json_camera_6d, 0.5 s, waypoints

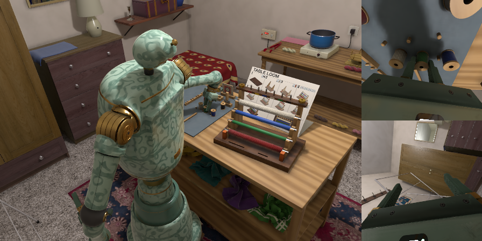R -463 357 1281, -54 -73 42, 16 40 90, 110. L 164 -81 1792, -25 87 43, 39 49 -78, 31. Base. Camera 1767, -7 -83 -56
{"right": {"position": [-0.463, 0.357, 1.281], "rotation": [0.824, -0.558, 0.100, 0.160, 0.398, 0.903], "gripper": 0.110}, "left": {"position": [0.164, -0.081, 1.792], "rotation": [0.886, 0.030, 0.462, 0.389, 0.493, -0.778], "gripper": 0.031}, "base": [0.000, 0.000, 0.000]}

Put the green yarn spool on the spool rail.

{"right": {"position": [-0.463, 0.357, 1.281], "rotation": [0.822, -0.562, 0.097, 0.166, 0.399, 0.902], "gripper": 0.110}, "left": {"position": [0.173, -0.117, 1.761], "rotation": [0.888, 0.028, 0.458, 0.385, 0.499, -0.776], "gripper": 0.000}, "base": [0.000, 0.000, 0.000]}
